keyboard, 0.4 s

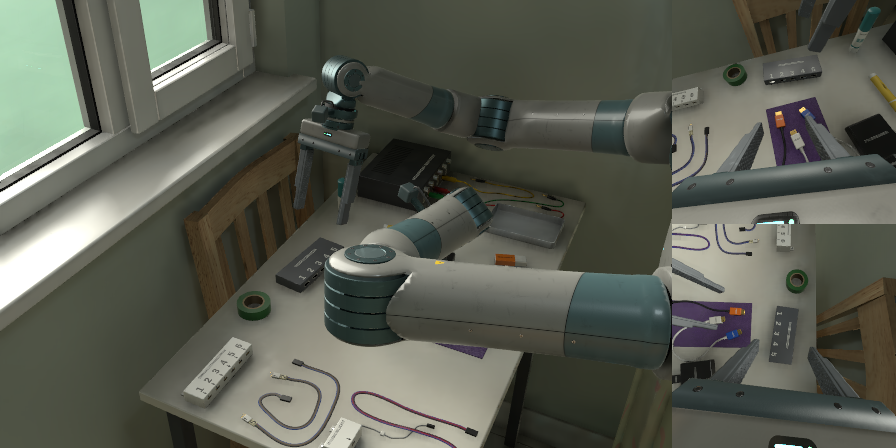R -38 766 1177, -19 94 -29, -83 0 56, 91. L 60 823 1020, -50 79 34, 56 0 83, 77. Camera 1683, -1 56 83, 100 1 0

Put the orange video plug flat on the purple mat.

L> d44 r32 s16 k1 e9 l2 z43
